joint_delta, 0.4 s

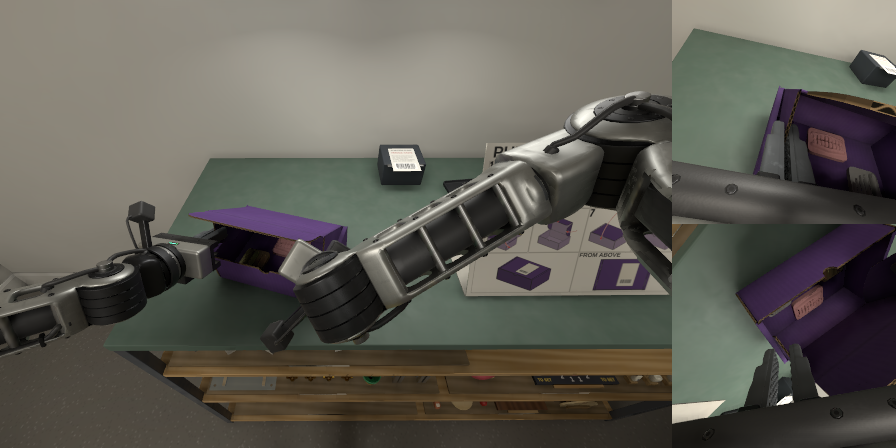R joints 88 11 -109 125 -143 89 150, 379 24 145, 66 12 -74, 31 85 42, 14. L joints 36 69 -70 122 -13 -38 89, 481 229 114, 87 -24 -42, -23 -97 7, 3. Torso joints 437. Base. Head 0 46. Camera 121 0 512, 70 0 -72, 0 -100 0

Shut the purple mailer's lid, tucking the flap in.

R454653523573412332523508 L501499500499502501499503 B500500500 E500500
